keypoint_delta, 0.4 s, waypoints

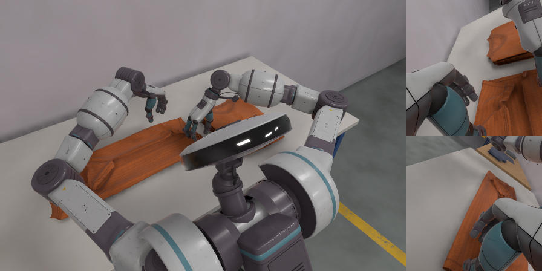R 25 926 1069, 0 100 0, -79 0 -61, 45, tips 21 25 153, 30 90 155, 6 91 154. L -168 869 1123, 0 100 -2, -47 -2 -88, 53, tips 21 -21 153, 30 -94 155, 6 -94 155. Base. Camera 1792, 3 66 75, 100 -4 0

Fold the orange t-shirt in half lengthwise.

R500500500504500503496500498t500500500i500500500m500500500 L547517544492501512507500492t500497500i500502500m500502499 B500500500
